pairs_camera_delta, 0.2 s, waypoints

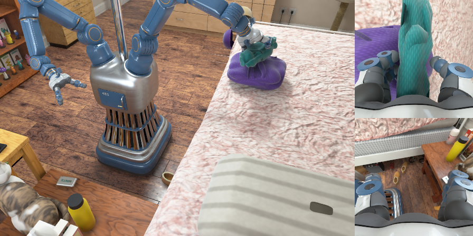R -522 -126 1261, 73 68 -5, -58 58 -57, 115, tips 0 -72 116, 15 70 117, -15 70 117. L 360 -313 1138, 66 42 62, 70 -4 -72, 55, tips 0 40 115, 16 -34 117, -16 -40 118. Camera 1084, 0 -74 -67

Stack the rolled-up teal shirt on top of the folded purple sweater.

R: position x=+0 y=+0 z=+0 | L: position x=+0 y=-2 z=-3 rotation rx=+0.5 ry=+0.0 rz=+0.1 grip=+7 thumb thumb_x=+0 thumb_y=+4 thumb_z=+0 index index_x=+0 index_y=-4 index_z=+1 middle middle_x=+0 middle_y=-4 middle_z=+0
